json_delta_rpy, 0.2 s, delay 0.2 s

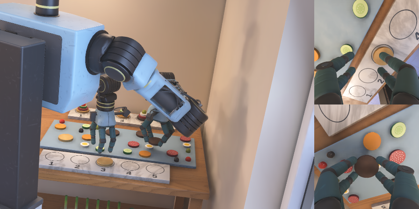R 477 -180 62, 1 0 -100, -2 100 0, 37, tips 19 -27 131, 19 26 131, -19 27 131, -19 -27 131. L 310 -58 61, 0 0 -100, -60 -80 0, 49, tips 19 33 131, 19 -32 131, -19 -32 131, -19 32 131. Base. Camera -997 -836 804, 85 39 -35, 45 -88 13

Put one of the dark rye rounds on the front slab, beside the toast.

{"right": {"position": {"x": -44.8, "y": 2.3, "z": -7.0}, "rotation": {"roll": 0.1, "pitch": 0.2, "yaw": 0.6}, "grip": 0.20}, "left": {"position": {"x": 22.7, "y": 29.9, "z": -2.0}, "rotation": {"roll": 0.1, "pitch": 0.1, "yaw": 5.5}}}
